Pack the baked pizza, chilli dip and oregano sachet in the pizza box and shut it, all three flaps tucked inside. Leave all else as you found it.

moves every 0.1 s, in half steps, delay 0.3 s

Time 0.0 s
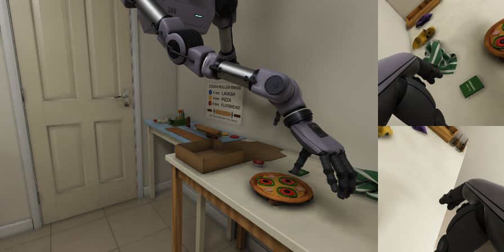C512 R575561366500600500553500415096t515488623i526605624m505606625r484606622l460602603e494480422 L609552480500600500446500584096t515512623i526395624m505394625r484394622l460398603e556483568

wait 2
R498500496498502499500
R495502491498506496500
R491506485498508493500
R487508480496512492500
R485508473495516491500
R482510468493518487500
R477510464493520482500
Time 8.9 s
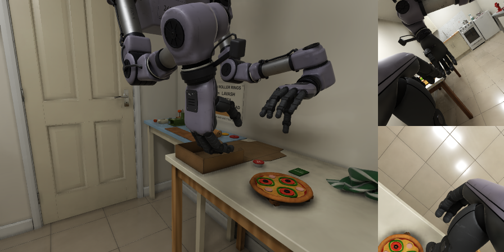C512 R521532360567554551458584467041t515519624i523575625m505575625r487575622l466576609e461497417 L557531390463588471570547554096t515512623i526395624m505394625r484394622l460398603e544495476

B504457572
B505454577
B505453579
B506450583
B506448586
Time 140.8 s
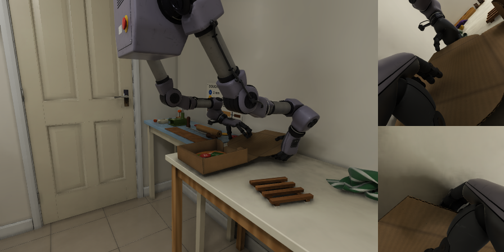C512 R606581489472537589512593465060t515509624i524584625m505585626r486584622l464584610e541519427 L571584536542588478439545565096t516512623i526394624m505393625r484393622l460398603e475526522

L501500498
hold
R499500502
Rl500499501
Lt500496501
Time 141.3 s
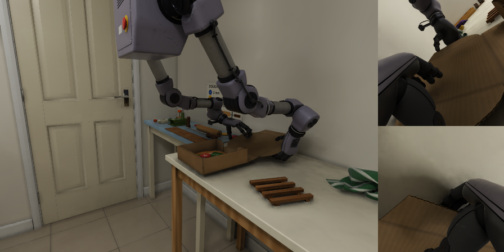C512 R606581489472537589512593465060t515509624i524584625m505585626r486584622l464585609e541519427 L571584536542588478439545565096t515511623i526394624m505393625r484393622l460398603e475526522

hold
hold
Rl500499500 Lt501497500
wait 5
Lt500498501
hold
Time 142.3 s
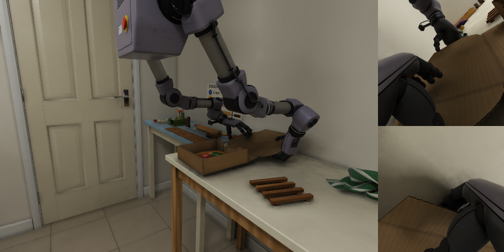C512 R606581489472537589512593465060t515509624i524584625m505585626r486584622l464584609e541519427 L571584536542588478439545565096t516509623i526394624m505393625r484393622l460398603e475526522

hold
hold
Lt501498500
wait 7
Rl500500501 Lt500498501
R499500502500502500500 L499502502
R500500500500504500500 L494506508496502499500
Rl500501500 L494510508494502501500
Rl500500499 L498512503493502503500
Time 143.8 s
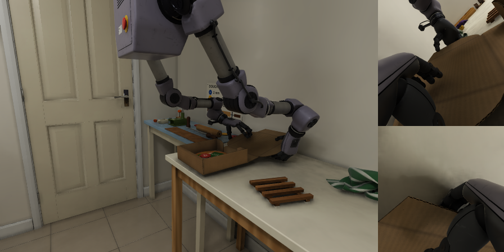C512 R606581489472537589512593465060t515509624i524584625m505585626r486584622l464586610e540519427 L571584536542588478439545565096t516510623i526394624m505393625r484393622l460398603e475526522

R500498500 L503512495497500505500i500502501m500502500r500502500l500502501
L507508490498500506500
R500500500l500499499 L507506490502500508500t500496501i500505501m500505500r500505500l501503502
R499502502497502501500 L506508494505498513500t500494502
R501502503496502499500l500498500 L505510496509498516500l500501500
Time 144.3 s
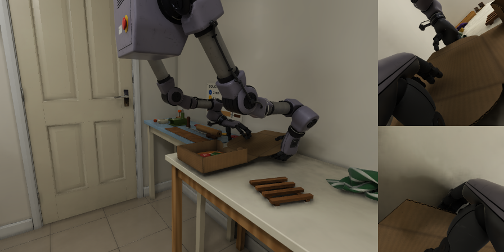C512 R606581489474537589511593465060t515509624i524584625m505585626r486584622l464586609e540520427 L570587536540588474439546564096t515508623i526395625m505394625r484395622l460399604e478524524

R499502504494500498500 L505510496512498518500t500495501i500500499m500503500r500503500l500502501
R499504504494500498500l500499501 L505510496514498522500t501497501i500498499m500505500r500504500l501503501
R499504504 L505510496513498523500
R499504502496502499500l501498501 L504510498514498522500i500497498m500506500r500504500l501502501
R500504500494502498500l501497501 L504512498516500523500i500497498
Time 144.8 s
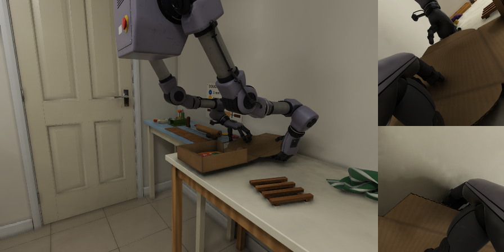C512 R606582489474540588512592462060t515509624i524584625m505585626r486584622l464585608e540519428 L571589535528594481433534566092t514508624i525404627m505398625r484400622l461403606e482524520

R501504498493500500500 L504512498515500525500t501489502i501496499m500502500
R504504498 L504512498516500526500t501476503i500503501m500504501
R505500496496500499500 L503514499518498524500t501481502i500502500r500501500
R503500492 L502516497519498522500t501484501i500504501m500504500l500501500
R502500494 L499518497515500517500t501488500i500504501m500504500r500502500
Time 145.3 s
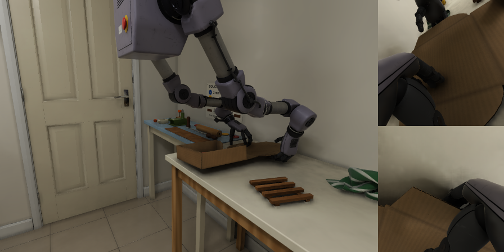C512 R607583489473543586513590459060t515509624i524584625m505585626r486584622l464584609e540518430 L571592536509599493428512569085t515504625i525403627m505404625r485404622l462406607e490520516

L496520499512500511500t500491499i500505500m500505500
Lt500492499i500507500m500506500
R501496498 Lt500491498i499510500
Lt499518499i500501498m500496500l501502501
Li500503498
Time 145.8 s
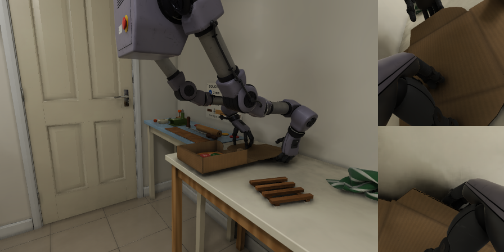C512 R607584488474544586514590458060t515509624i524584625m505585626r486584622l464585609e540518429 L572592535498600502428497570063t516484626i525404627m505408625r485406622l462407607e494518513

Li500503498
Li500505499m500497501l500499500
Li499506501m500496502
Li499507501
Rl501497501 Li499507502m500494502
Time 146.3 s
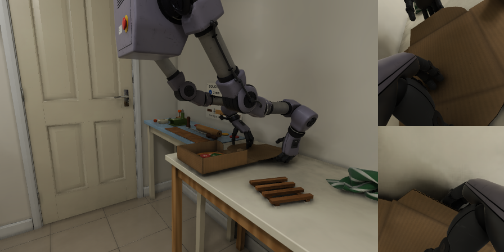C512 R607584487474544586514590458060t515509624i524584625m505585626r486585622l464585609e540519429 L572592535498600502428497569076t515497625i525403624m505409624r485406622l463409608e494518513

R500500500500500500500 L500500500500500500500i499508502
Li499508502m500493502
Rl501497501 Lm500493502
Li500499500m500495501
Li500497500m500494501
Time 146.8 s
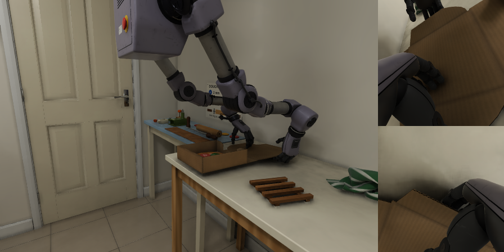C512 R608584487474544586514590459060t515509624i524584625m505585626r486585622l464584610e540519429 L573592535499600501428499570076t514499625i525409625m505408625r485406622l462408608e493519513

R501498496503502502500 L498506499i500496500
R501494484508506506500l500499500 Lm500494500
R502490475514508507500 Lm500494500
R506486477519504508500 Li500499500
R506484485520502509500
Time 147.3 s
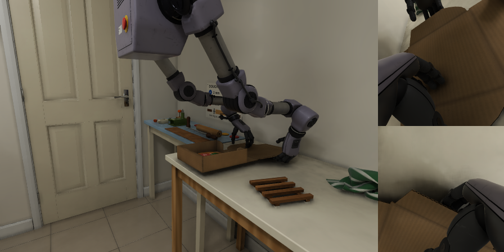C512 R608583487474542587513591460060t515509624i524584625m505585626r486584622l464584610e541519428 L572592535499600502428498570077t514499625i525408626m505407626r485406622l462408608e493519513

R502480494519500508500
R498482503512500503500
R493488514
R489492524496500499500l501498500 Lm500496500
R485492533487500498500m500498499r500497500
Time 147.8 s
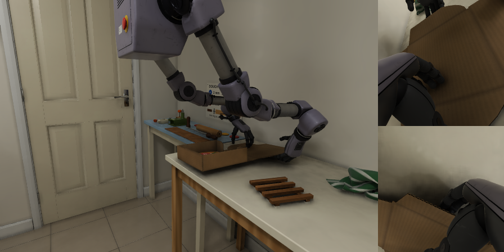C512 R608578483475526593507597475060t515509624i524584625m505586626r486586622l464585610e541521420 L573591535499600502428498570078t514499625i525407626m505406626r485406622l462408608e493519513

R480490540482500498500
R479492546481500497500m500497499l501497500 Lm500498500
R478498548480500494500r500496499
R478504548480500494500 Li500497500
R478510548479498495500r500496500l501496501 Li500496499m500499500
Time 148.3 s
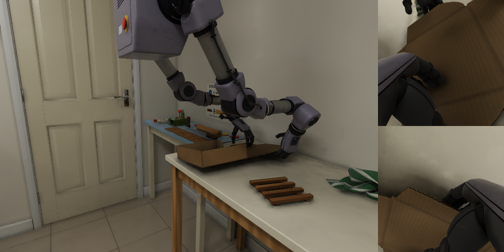C512 R605577490475537589510593464060t515509624i524584625m505585625r486586622l464586609e537521427 L573591535500600501428499570078t514499625i525409626m505404626r485406622l462408608e493519513

R480516544479496495500l501495501
R481522543479496495500m500501501r500500501 Li501495499m500500499
R483524536479496495500r500502500l501495501 Li501494500
R483526532482498495500 Li501492500m500499500
R484528528488500497500l501495502 Li501488500
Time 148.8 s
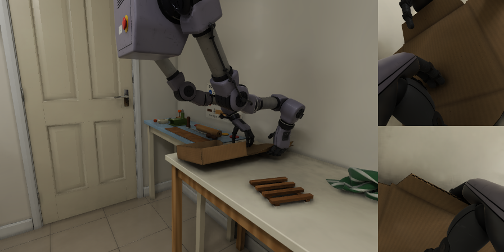C512 R601581498473553580517585449059t515509624i524584625m505583625r486582622l464585609e535517439 L573591536500600501428499570076t514499625i524411625m505406625r485406622l462408608e493519514

R485524522491502499500 Li501485499m500500501
Li502484499m500501501
Li502484498
Rm500504500 Li502483497
Li502484497m500501500
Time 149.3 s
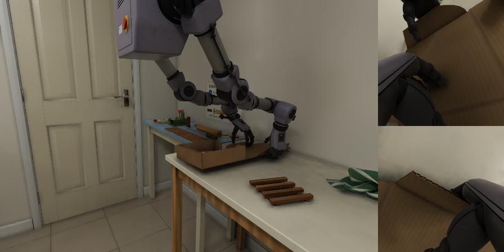C512 R600587501473562573522578442058t515509624i524584625m505581625r486584621l464586609e537513444 L573591536499600502428499569075t514499625i524413626m505405625r485406622l462408608e493518514

R493502510503504502500m500505500l501494501 L496514495i501486497
R501500498505504503500m500505500l501494501 L495514497504502505500m500499500
R508498488507504504500m500506500 L496516499503504507500i500496499
R515496481507504504500m500507501 L497516501504504508500i500498499
R518494474508504503500 L497518501i500501500
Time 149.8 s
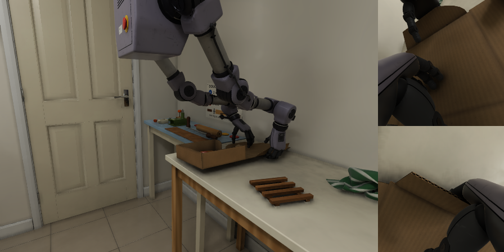C512 R600587501473560575521580443058t515509624i524584625m505581625r486584621l464584610e537513443 L573591536500600502428499570081t514499625i525399624m505407625r485406622l462408608e494518514

R516494472509504504500m500507501l501496500 L498518499506502506500i500503501m500500501
R512494475511504505500l501496500 L496518502506502506500i500503501
R514494476511506505500l501497500 L496518502507500507500i500505501
R514494476511506505500 L494518501i499506501m500498502
R512492475513504506500 L494518501507498507500i499507502
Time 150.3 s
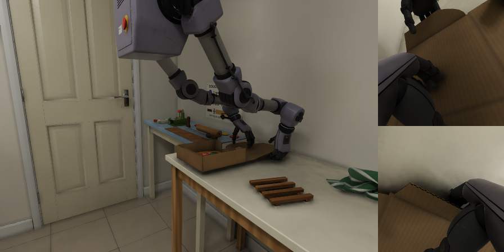C512 R604585495473552581517585450060t515509624i524584625m505585626r486585621l464584609e539516437 L574592536497600502431496572081t514499625i525399624m505408624r485406622l462408608e497516515

R509494480510504507500m500501500 L493518503i499508502m500496503
R505496489 Li499508501
Rm500497499r500498500 Li499508501
Rm500496499 L491518503m500494503
Rm500497500r500497501 Li500505501m500494503
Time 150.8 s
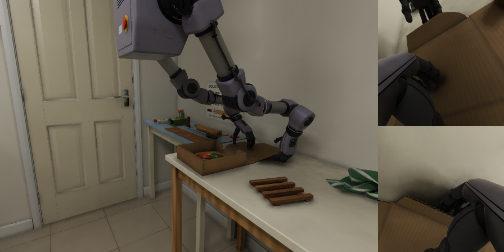C512 R607584490475544586512590458062t515509624i524584625m505588626r486586621l464584609e540518431 L574592536496600504431494572077t514499625i525404625m505410625r485406622l462408608e498515514

R501494498506500502500 Lm500493502
R507488493517498507500 Li500504500m500492502
R509482490525498510500r500497500 Li500503500
R507476493526500508500l501497501 Li500503500m500492502
R499478502522500507500m500498499r500495499 Li500501500m500491502
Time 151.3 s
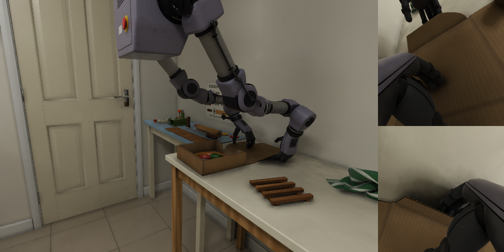C512 R607583490473539588511592463060t515509624i524584625m505585626r486586622l464584609e542518429 L574592536496600504431494572076t514499625i525408626m505409625r485406622l462408608e497515514

R492486512
R489488519499500502500m500496499l500499501 Li500500499m500490502
R484488528493500500500r501493499 Li500499500
R481490535491500499500m500494500r501492499l500502499 Li500498500m500489502
R478496540489502498500m500493500r501491499l499502499 Lm500489501
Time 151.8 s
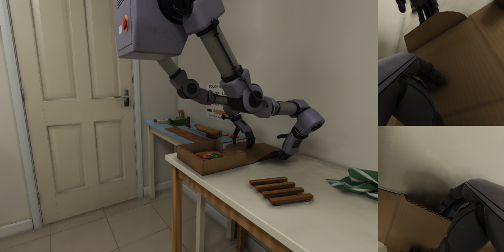C512 R607578490472526592508597475062t515509624i524584625m505588625r486588622l465582610e543518425 L574592536497600504431494572075t514499625i524410626m505409625r485406622l462408608e497516514

R476502542489502498500 Li500498500m500488501
R476508542489502498500m500494500 Li500499500
R478514536489500498500m500494500r500501501 Lm500488501
R478520533489500498500m500495500r500504501
R481526528487500498500m500498500r500505501
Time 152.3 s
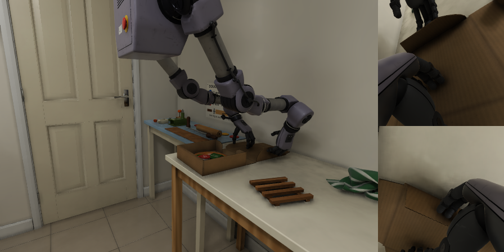C512 R604577498473535590510594467060t515509624i524584625m505585625r486580621l464584610e539518431 L574592536496600505431494572077t514500625i525407626m505408625r485406622l462408608e497516514

R483530525487500498500 Lm500488502
R487532520489498498500m500503500r500504500
R488532514492498497500m500504501
R490526508i500502501m500505501r500501500
R491518506497500501500m500507501
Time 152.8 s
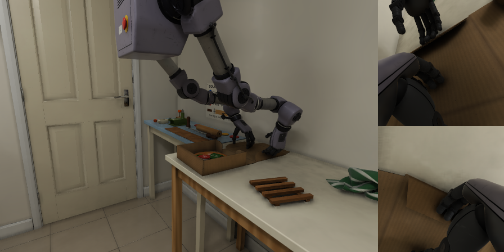C512 R600583505473545585513589457057t515509624i524583625m505579625r486584622l464584610e538514440 L574592536496600504431494572078t514500625i525407626m505407625r485406622l462408608e497516514

Ri500501500m500510501 Lm500487501
R491514503m500512501 Lm500486501
Rm500514502
R492508502i500503500m500515502 Lm500486501
R494496498m500516501 Lm500486501
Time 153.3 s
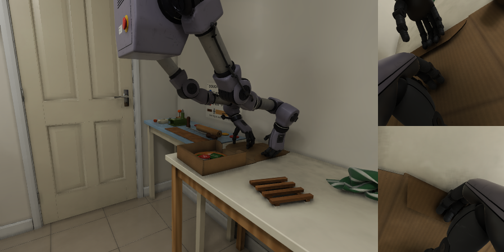C512 R600585506473549583514587453055t515509624i524583625m505577624r486584622l464584610e538513442 L574592536496600505431494572077t514500625i525407626m505408625r485406622l462408608e497516514

R496488492503498499500m500516501 Lm500486501
R500484486498496499500i500499500m500513500 Lm500486501
R502482479492496497500i500499500
R505482479488496497500m500506500
R504486476486496495500m500503500 Lm500487502
R506492470483494493500m500501500 Lm500488502
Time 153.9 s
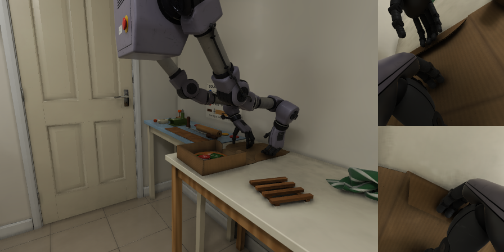C512 R600581505472549582515587453063t515510624i524585625m505590626r486585622l464584610e537514442 L574592536496600504431494572078t514500625i525406626m505406625r485406622l462408608e497516514

R504500469481492492500m500498500 L495518497
R505506472480492494500m500496500
R504514473480492494500t500502500i500497500m500499500r500497500l500498500
R501522474480492491500m500496500
R497530476480492491500t500505500i500495500m500493500r500495500l501496500 Lm500489501
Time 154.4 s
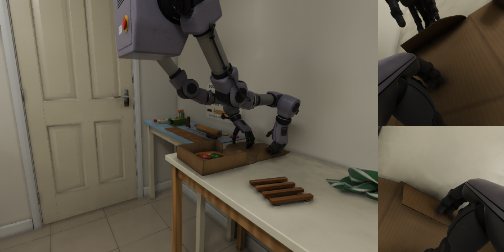C512 R601579498471562573522579443063t515509624i524584625m505592626r486585622l464584610e536514443 L574592537496600505431494572078t514500625i525407626m505406625r485406622l462408608e497516514

R495532479481492492500m500489500
R497526483486494493500t500504500i500495500m500489500r500495500l501496500
R498516489492498494500t500504500m500495500l501496500
R498508492t500504500i500495500m500495500r500495500
R502504494t500504500i500496500m500495500r500496500l501497500 Lm500490501
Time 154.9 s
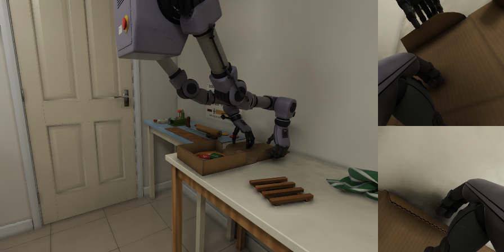C512 R601585493471575560532566432052t515514624i523579625m505582626r486580622l465580610e535514444 L574592537496600505431494572078t514500625i525407626m505406625r485406622l462408608e497516514

R503504492t500504500i500495500m500494500r500495500l501496500
R503504492t500504500i500496500m500495500r500496500
R503504492t500504500i500495500m500494500r500495500l501496500
R503504492t500504500r500496500l501496500 Lm500490501
R504504493t500504500i500495500m500494500r500495500l501496500
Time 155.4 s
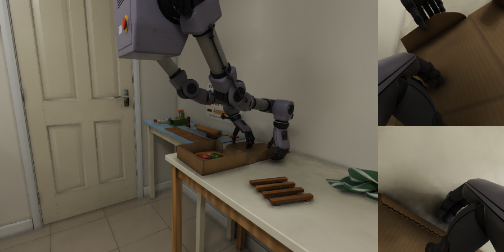C512 R601587491472577558533564431038t515519624i523573625m505573626r487573622l466574610e535514444 L574592537496600505431494572078t514500625i525407626m505406625r485406622l462408608e497516514

R502506494t500504500i500496500r500496500l501496500 Lm500491501
R502504494t500504500i500495500m500495500r500495500l501495500
R501506491t500505500i500496500r500496500l501495500
R503506492t500505500i500495500m500495500r500495500l501494500
R502506494t500502500i500496500r500496500l501495500
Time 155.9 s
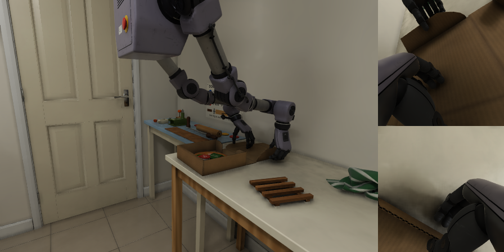C512 R602589490472577558533564431026t515525624i522566625m505565626r488566622l467568610e535514443 L574592536496600505431494572078t514500625i525407626m505406625r485406622l462408608e497516514

R502504494t500508498i500496499m500497499r501494500l501494500
R502504494t502522492i499490496m500495497 Lm500491502
R502504494t504535483i499483492m500492495
Rt505535481i499483492m500491495 Lm500492502
Rt504528485i499484493m500491497r500499500l500499500
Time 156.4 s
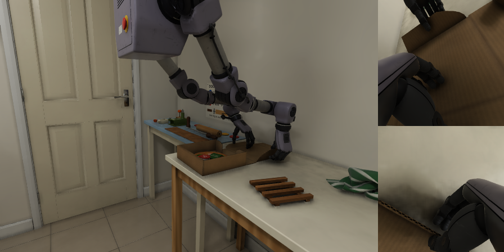C512 R602590489472577558533564431016t515529624i522560625m505560626r488560622l469561610e536514443 L574592536496600505431494572078t514500625i525407626m505406625r485406622l462408608e497516514

Ri499483492m500491497r501493497l501497500
Rt504527485i498481491m500490496r501492497l500495499
Rt505529484i498480491m500488495
Rt505530483l500495499
Rl500497499
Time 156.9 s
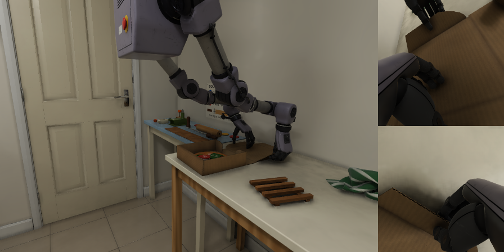C512 R602590488472577558533564431000t515543620i521554623m505556624r488557622l470558610e536514442 L574592536496600505431494572078t514500625i525407626m505406625r485406622l462408608e497516514

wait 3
Rt506532482m500490495r500495498l499499500
R498500496
hold
Ri498481490l499498499
Rl499497499
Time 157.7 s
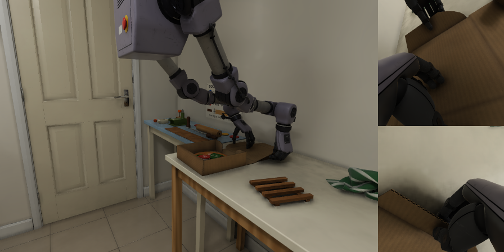C512 R602590488472577558534564431000t515542621i521553624m505554624r488555622l470556609e536515442 L574592536496600505431494572078t514500625i525407626m505406625r485406622l462408608e497516514

Rl499498499
Rl499499500 L494516498m500492501
Ri498480490l499499500 L494494498
Rl499499500 L494466498503496507500i500501500m500497501r500502500l500501500
Rl499498500 L499442502499488509500t501496500i500504500m500508500r500505500l501504501
Rl499498500 L500432510494476513500i500504500m500509499l501503501
Rm500489494l499498500 L500436517488458518500i500504500m500509499r500505500l501505501
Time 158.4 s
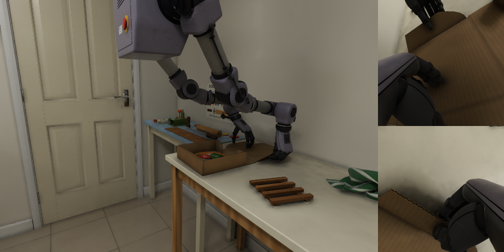C512 R602590488472577558534564431000t515542621i521553624m505555624r488556622l470556609e536515442 L573591536495600505430493571081t514500625i525407626m505400626r485406622l462408608e497516514

R500500500l499498499 L499442519484446520500t500496500i500504500m500504499r500505500l501505501
R499496502499500502500l499497499 L500450524480436523500t500496500i500504500m500505500
R499492502l498498499 L500460524480436523500t500496500i500504500m500504500
R499488502i498480489l498499500 L499470523479436524500i500501500m500501500
R497486501499500504500l498499500 L499478523479436524500t500486499i499508499m500504499
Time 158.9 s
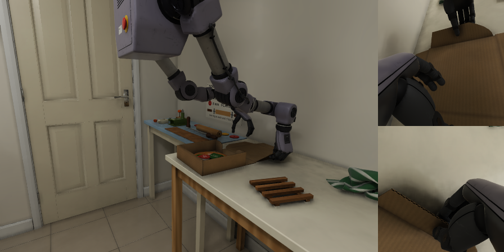C512 R602590487472577558533564431000t515542621i521553624m505554624r488555622l470556609e535515442 L573574539482598492412488546067t515495625i524413626m505412625r486414622l464415609e495518513

R498482499l498499500 L499486523479436524500t500499500i500501500m500501500
R498480499498500503500l498498500 L496488524480436523500
R497480498498500503500l498498500 L496488524480434523500
R496482499l498498499 L494490523482436524500
R497484498499500504500l498497499 L497488522480436523500
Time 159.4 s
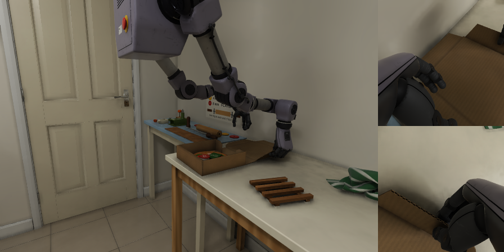C512 R602586487471577557533564430000t515542622i521553624m505555624r488556622l470557609e535515442 L572567544476588458405469490057t515488625i524417625m505416625r486415622l464415610e494517518

R497486498t507532481l498498499 L495490521479434524500
R497490498499500504500l498500500 L493490522479436524500
R498496499l497500500 L493492522479436524500
Rl497500500 L493494522480436523500
R500500500499502502500l497499500 L494496520482434524500
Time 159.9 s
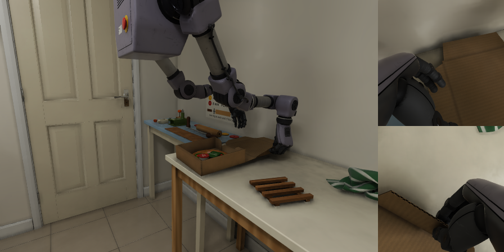C512 R601582487469577556532564430000t515541622i521553623m505555624r488556622l470557609e534515442 L572564549491574433433446449060t515491625i524416626m505415625r486415622l464415610e493517521

Rl500498500 L492498519482436524500
L493500517480436523500
L492510519479436524500
L493522517479436524500
Rm500488494l500497499 L494532515480438523500
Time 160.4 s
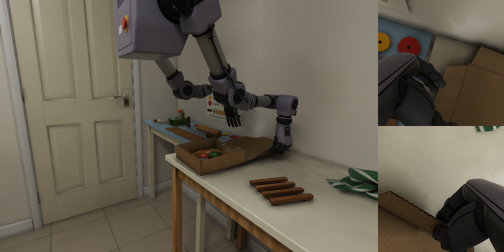C512 R601582487469577556531564430000t515541622i521552623m505555624r488556622l470557609e534515443 L571562554520562424482426435060t515491625i524416626m505415625r486415622l464415610e491517523

L493542514481440521500
L492548512486452517500
Rm500488493r500495498l500499500 L494554508491464513500
L498556503494480508500
L499556502
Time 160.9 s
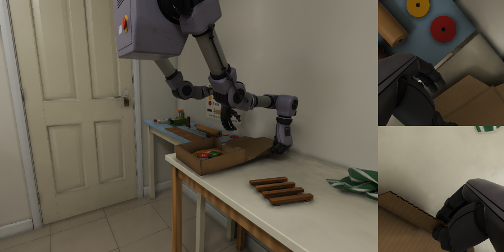C512 R601582487469577556531564430000t515541622i521552623m505555625r488556622l470556609e534515443 L570569558546556431525417450060t515491625i524416626m505415625r486415622l464415610e490517525

L499536502
hold
hold
hold
L501500498
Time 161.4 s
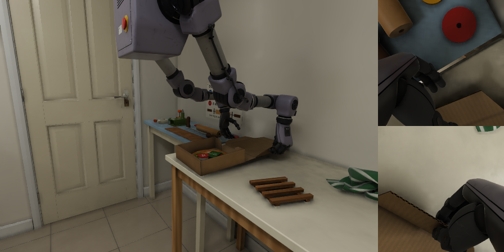C512 R601582487469577556531564430000t515541622i521552623m505555624r488556622l470556609e534515443 L570581559551556435535417456060t515491625i524416626m505415625r486415622l464415610e492516527

Rl499498499
R502498501 L503500499
hold
Rl499499500
R502500501l499500500
hold
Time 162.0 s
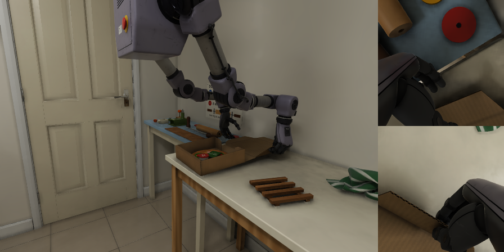C512 R601582487469577556531564430000t515541622i521552623m505555624r488556622l470556609e534515443 L570581559551556435535417456060t515491625i524416626m505415625r486415622l464415610e492515526

Rt508533481l499499500
Rl499499500 L501504496498500499500
Rl499499500 L500516483497500498500
Rt507533480m500487493l499499500 L502522472495500497500
R501498498l499499500 L504520469496500495500
Rl499499500 L510512471498498496500
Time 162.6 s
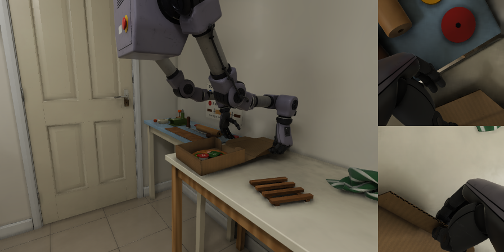C512 R601582487469577556531564429000t516541622i521552623m505555624r488556622l470557609e534515443 L570581559551556435535417457060t515491625i524416626m505415625r486415622l464415610e492516526

Rl499498500 L513506470497498498500
Rl499498500 L517500471
Rl499498500 L517500471497500498500
R502502501l499498499 L515500474
R502510501t508533480m500487492l499497499 L508500484
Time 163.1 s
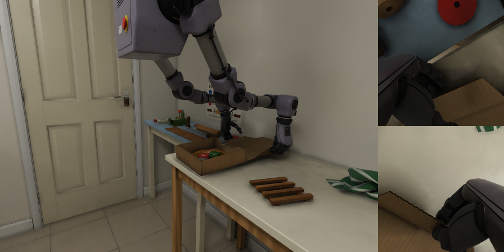C512 R601582487469577556531564429000t515541622i521552623m505555624r488556622l470557609e534515443 L572585550553552433533414460060t515491625i524416626m505416625r486415622l464415610e492518522

R502518504503500499500l499498500 L507498490498498499500
R502524504502500497500l498500500
R502528504r500496499l498500500
R501526506501502498500m500488493r500497499l500498499 L501500498l501503500
R503522507502500497500t504520491i499489495m500493496r500499500l500499500
